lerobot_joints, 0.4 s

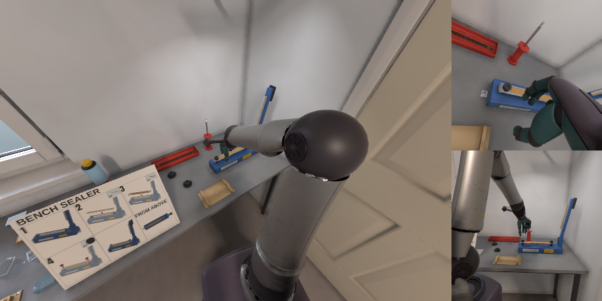R joints 33 16 33 110 -27 22 23, 549 -31 927, 0 -1 -100, 99 -11 0, 46, tips 15 16 124, 24 78 125, 6 77 125, -10 41 66, -21 39 60. Torso joints 569. Base. Camera 21 129 1461, 71 -22 -67, -29 -96 0
{"j1.pos": 33.3, "j2.pos": 15.5, "j3.pos": 32.5, "j4.pos": 109.6, "j5.pos": -26.5, "j6.pos": 21.6, "j7.pos": 23.1, "grip.pos": 48, "thumb_x.pos": 14.9, "thumb_y.pos": 16.3, "thumb_z.pos": 124.4, "index_x.pos": 24.3, "index_y.pos": 77.9, "index_z.pos": 125.2, "middle_x.pos": 6.1, "middle_y.pos": 77.4, "middle_z.pos": 125.4, "ring_x.pos": -9.9, "ring_y.pos": 40.5, "ring_z.pos": 65.7, "little_x.pos": -21.4, "little_y.pos": 38.7, "little_z.pos": 60.0, "t1.pos": 568.5, "forward.pos": 0.0, "left.pos": 0.0, "turn_left.pos": 0.0}

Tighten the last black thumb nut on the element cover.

{"j1.pos": 38.9, "j2.pos": 15.2, "j3.pos": 37.4, "j4.pos": 109.6, "j5.pos": -20.9, "j6.pos": 22.3, "j7.pos": 14.9, "grip.pos": 48, "thumb_x.pos": 14.4, "thumb_y.pos": 15.9, "thumb_z.pos": 124.6, "index_x.pos": 24.2, "index_y.pos": 77.7, "index_z.pos": 125.2, "middle_x.pos": 6.2, "middle_y.pos": 77.6, "middle_z.pos": 125.5, "ring_x.pos": -9.9, "ring_y.pos": 40.5, "ring_z.pos": 64.8, "little_x.pos": -21.2, "little_y.pos": 38.6, "little_z.pos": 60.0, "t1.pos": 568.5, "forward.pos": 0.0, "left.pos": 0.0, "turn_left.pos": 0.0}
